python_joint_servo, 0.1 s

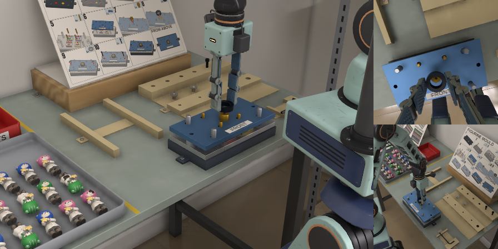R joints -12 19 15 134 -11 27 22, 336 149 916, 1 0 -100, 26 -97 0, 41. Torso joints 387. Base. Camera -579 741 1436, 77 -42 -48, -47 -88 2
arm.servo_j([-0.213, 0.338, 0.265, 2.339, -0.195, 0.479, 0.378])
arm.gripper.move(0.041)
torso.move(0.387)
base.move(0.000, 0.000, 0.000)

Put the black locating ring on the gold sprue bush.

arm.servo_j([-0.226, 0.361, 0.254, 2.338, -0.208, 0.456, 0.393])
arm.gripper.move(0.032)
